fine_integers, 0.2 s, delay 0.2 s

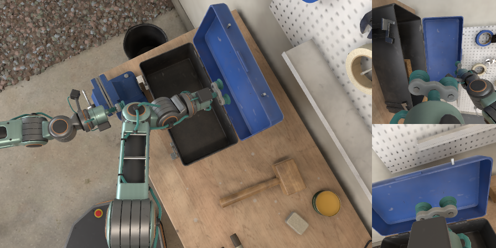R 779 -273 301, 64 -72 -26, -75 -66 0, 40. L 666 3 230, 67 -73 -17, -12 -33 94, 40. Camera 519 -229 1124, 16 4 -99, 30 -95 2
77928,-27321,30122,19703,-8839,15113,4000,66605,316,23022,17667,3835,7654,4000

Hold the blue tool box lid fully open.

77982,-27335,30154,19706,-8837,15113,4000,66669,476,22918,17664,3836,7654,4000
